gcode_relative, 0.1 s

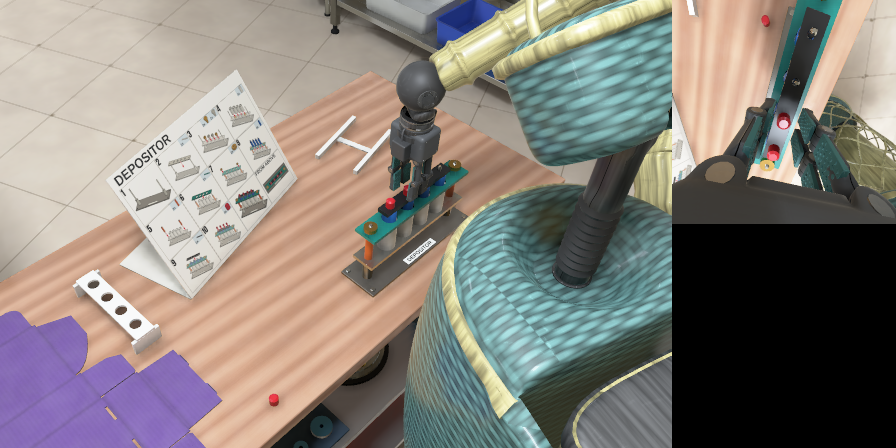R 551 -123 204, 1 -1 -100, -95 -32 0, 32. Base. Camera -257 457 1106, 62 -32 -72, -45 -90 2

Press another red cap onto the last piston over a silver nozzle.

G91 G1 X7.4 Y-6.0 Z12.1 A0.0 B0.0 C0.0 S36.3
